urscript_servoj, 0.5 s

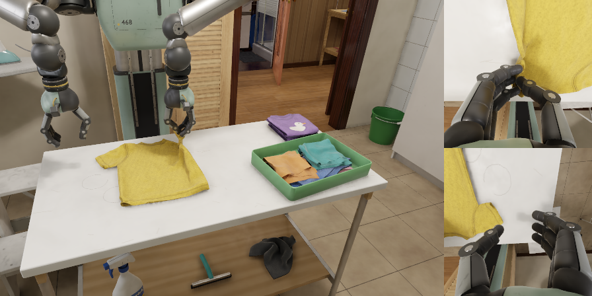R joints 115 52 -126 118 -68 6 -117, 458 -282 919, 0 1 -100, 0 -100 -1, 49, tips 0 -35 145, 23 32 147, 0 32 147, -23 32 147. L joints 104 15 -115 107 -65 7 -94, 465 43 894, 0 0 -100, -7 -100 0, 0, tips 0 5 143, 23 -2 144, 0 -11 147, -23 -2 144. Torso joints 734. Base. Camera 1362 -164 1374, -80 32 -51, 35 94 3
servoj([2.0043, 0.9020, -2.2069, 2.0640, -1.1919, 0.1026, -2.0457]) # right
rq_move(155) # right
set_thumb([0.000, -0.035, 0.145]) # right
set_index([0.023, 0.032, 0.147]) # right
set_middle([0.000, 0.032, 0.147]) # right
set_ring([-0.023, 0.032, 0.147]) # right
servoj([1.8115, 0.2686, -2.0129, 1.8628, -1.1412, 0.1141, -1.6428]) # left
rq_move(255) # left
set_thumb([0.000, 0.005, 0.143]) # left
set_index([0.023, -0.002, 0.144]) # left
set_middle([0.000, -0.011, 0.147]) # left
set_ring([-0.023, -0.002, 0.144]) # left
set_torso([0.734])
set_base([0.000, 0.000, 0.0000])

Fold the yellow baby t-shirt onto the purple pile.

servoj([2.0082, 0.9025, -2.2053, 2.0655, -1.1951, 0.1060, -2.0447]) # right
rq_move(156) # right
servoj([1.7974, 0.2014, -1.9979, 1.8226, -1.1459, 0.1215, -1.5158]) # left
set_thumb([0.000, -0.002, 0.139]) # left
set_middle([0.000, -0.002, 0.144]) # left
set_ring([-0.023, -0.001, 0.144]) # left
set_torso([0.732])
set_base([0.000, 0.000, 0.0001])
